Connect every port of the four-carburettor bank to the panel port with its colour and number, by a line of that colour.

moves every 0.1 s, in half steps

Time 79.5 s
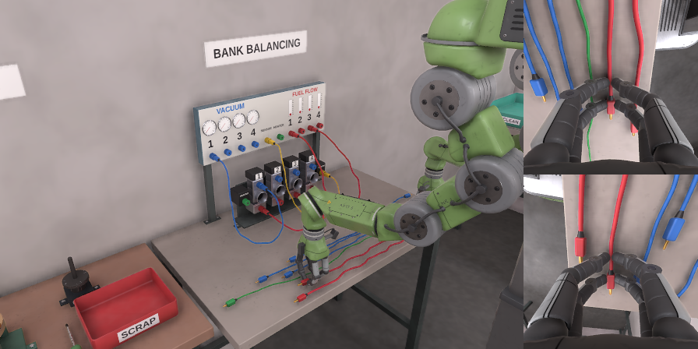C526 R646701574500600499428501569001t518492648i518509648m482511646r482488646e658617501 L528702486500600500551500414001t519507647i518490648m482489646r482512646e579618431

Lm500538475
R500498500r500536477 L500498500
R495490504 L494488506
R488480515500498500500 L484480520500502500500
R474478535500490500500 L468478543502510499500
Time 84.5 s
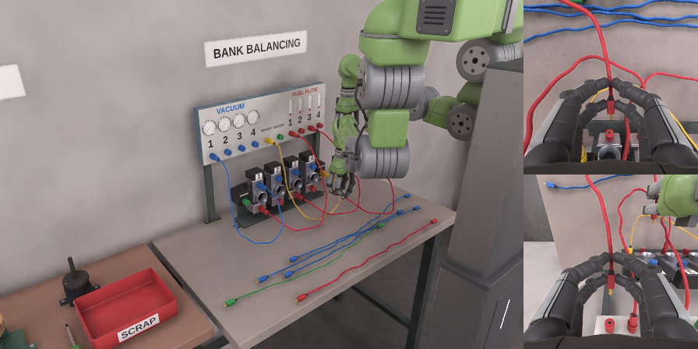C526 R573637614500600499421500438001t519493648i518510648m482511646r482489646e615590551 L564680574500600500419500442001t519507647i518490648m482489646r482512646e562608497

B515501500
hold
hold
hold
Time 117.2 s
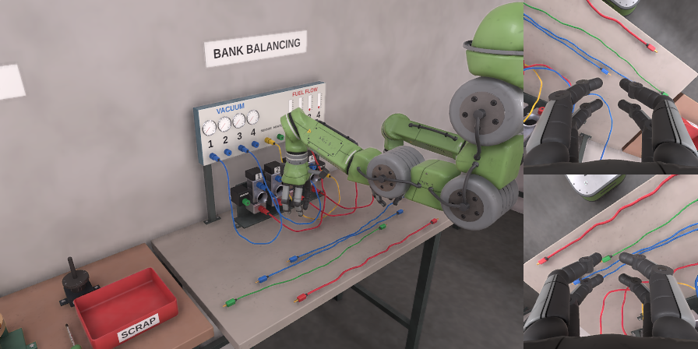C526 R598670544500600499401500489024t519480647i518520646m482520647r482480646e652605490 L518653503501600499461500408023t519520646i518481647m482480647r482520647e566597445

R560520519500536500500 L502542453501466502500
R562522519500536500500 L502544453498468501500
R562522519500536500500 L501542455498468501500
R561522517502536499500 L501542455500466500500
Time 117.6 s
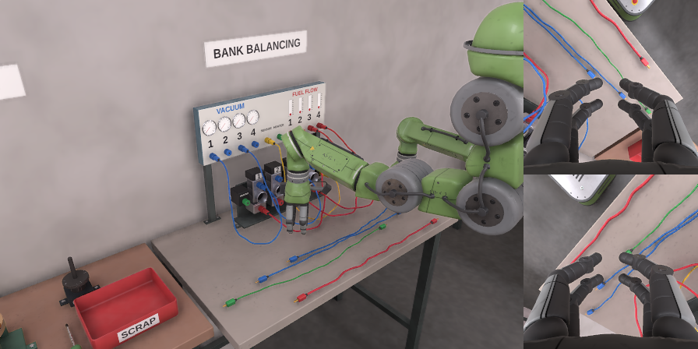C526 R609674547500600499401500513024t519480647i518520646m482520647r482480646e658606488 L518662494501600499481499402023t519520646i518481647m482480647r482520647e569601438

R559520517502536499500 L503542454501466502500
R559520517500536500500 L504544452501466502500
R560520519500538500500 L506544456500466500500
R562522519501538497500 L506544456500466500500
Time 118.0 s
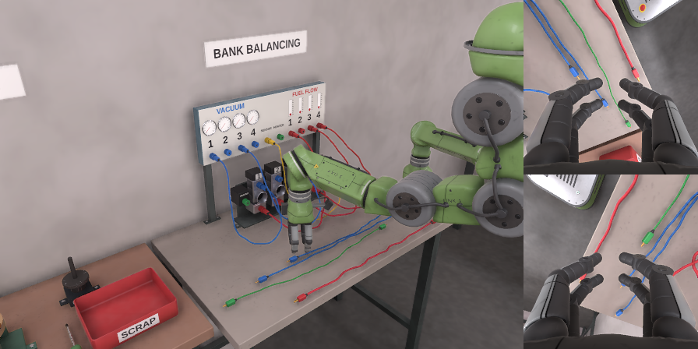C526 R622679551499600499408500539024t519480647i518520646m482520647r482480646e663608487 L518671485501600500506500400023t519520646i518481647m482480647r482520647e573605431

R559522517501536497500 L506546458501466502500
R559522517502536499500 L509548459501466502500
R559522517500536500500 L515548463500466500500
R557524518500536500500 L518548466500466500500
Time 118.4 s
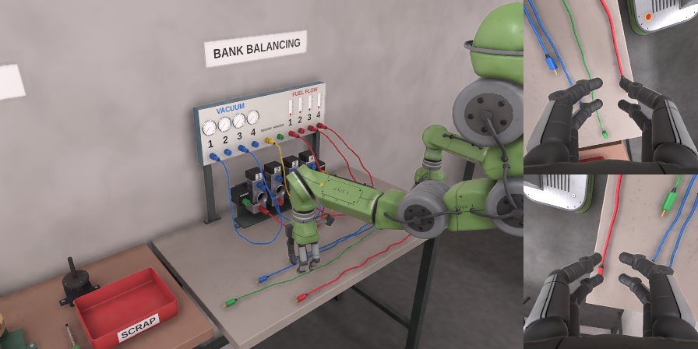C526 R636685556500600499424501565024t519480647i518520646m482520647r482480646e666609486 L520683475501600500534500406023t519520646i518481647m482480647r482520647e577609426

R548528515502536499500 L519546470501466502500
R538530512502536499500 L519542474501468502500
R524526507502528499500 L513532483500474500500
R509518501502520499500 L506520492500480500500
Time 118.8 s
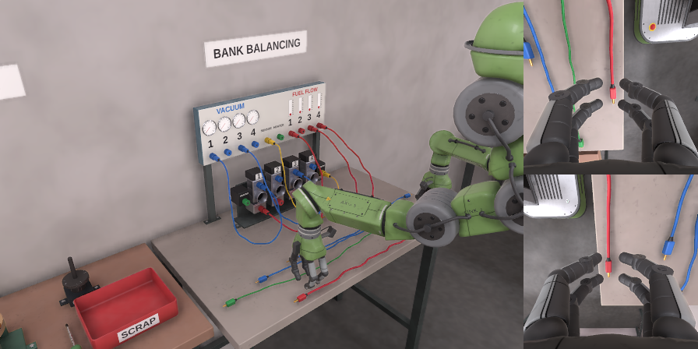C526 R643690558500600500441500580024t519480647i518520646m482520647r482480646e667611487 L523691471500600500553500415023t519520646i518481647m482480647r482520647e581612423

R501510497500512500500 L503510497
R499502498500504500500
hold
hold
hold
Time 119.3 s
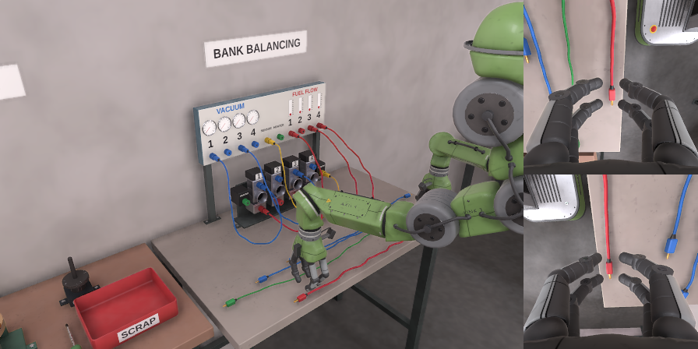C526 R643691558500600500443500582024t519480647i518520646m482520647r482480646e667611487 L523691471500600500555500417023t519520646i518481647m482480647r482520647e581612422

R501510497 L501510496500498500500
R502522495502498499500 L501522496500496500500
R502536495502496499500 L499536496500494500500
R502544495500496500500t500503500i500498500m500497500r500502500 L499542498501494502500t500498500i500503500m500503500r500497500
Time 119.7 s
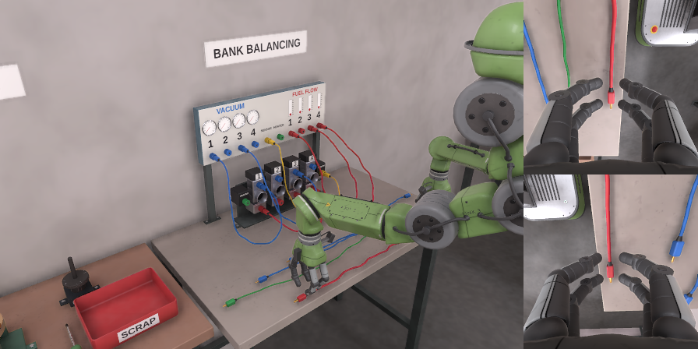C526 R643696558500600500442500582024t519480647i518520646m482520647r482480646e667612487 L523696470500600500557500418023t519520646i518481647m482480647r482520647e580613423

R501536497t500505500i500495500m500495500r500504500 L501536497t500495500i500505500m500506500r500495500
R501524497t500505500m500494500r500504500 L501522497i500505500r500495500
R502510499t500505500i500495500m500494500r500505500 L501510497500500500500t500495500i500505500m500506500r500494500
Rt500505500i500495500m500494500r500505500 Lt500495500i500505500m500506500r500494500
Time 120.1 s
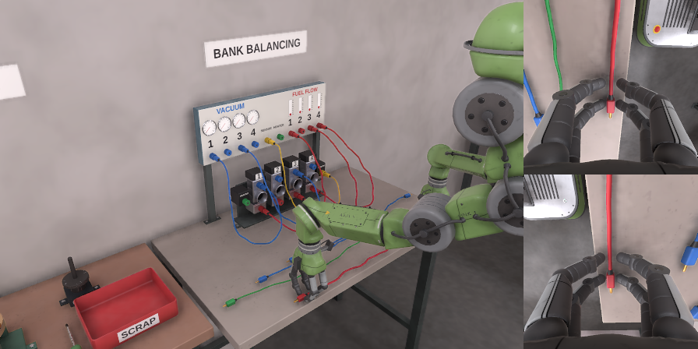C526 R643702558500600500442500581014t519486647i518515646m482514647r482484646e666614488 L523702470500600500559500419013t519515646i518485647m482486647r482515647e580615423

Rt500505500i500495500m500495500 Lt500495500i500505500m500506500r500494500
Rt500505500i500495500m500499500r500501500 Lt500495500i500505500m500501499r500499499
Rt500505500i500495500r500499500 Lt500495500i500505500r500500499
Rt500506500i500495500 Lt500495500i500505500
